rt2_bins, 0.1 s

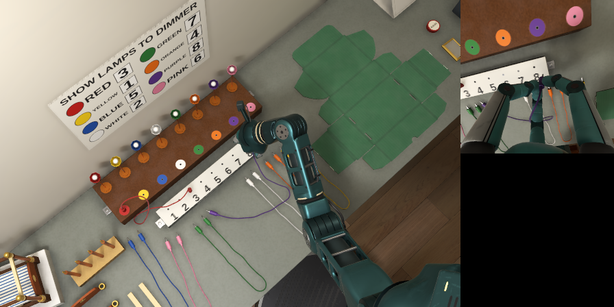R 487 -335 880, 14 -8 -99, -93 -36 -10, 4, tips 0 -5 150, 16 9 152, -6 3 151. Base. Camera 352 89 2211, 13 -27 -96, -91 -41 0

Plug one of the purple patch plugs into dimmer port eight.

0 131 128 126 144 129 108 193 128 128 128 128 128 128 128 128 128 128 128 128
